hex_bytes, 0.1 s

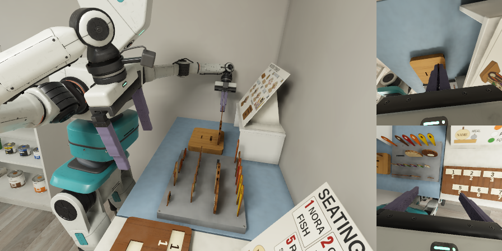R -107 250 469, 22 95 21, -20 25 -95, 128. L 234 413 1263, -8 87 -48, 98 0 -17, 3. Base. Camera 531, 3 39 92, 100 -7 0

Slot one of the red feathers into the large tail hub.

8008008008008008000007F180281A800800800FF9800800800
